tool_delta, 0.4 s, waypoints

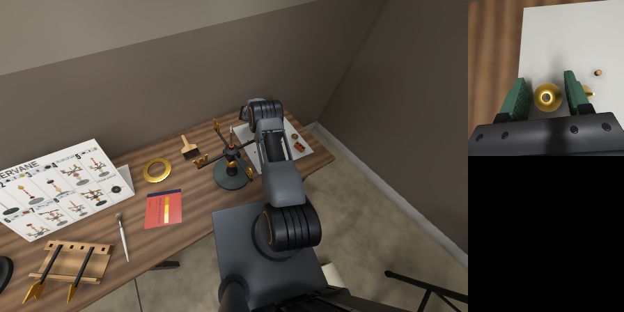R 178 741 713, 61 68 41, 55 0 -83, 50. Base. Camera 786, 0 84 54, 100 0 0

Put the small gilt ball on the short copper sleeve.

R500500500500500500478 B500500500
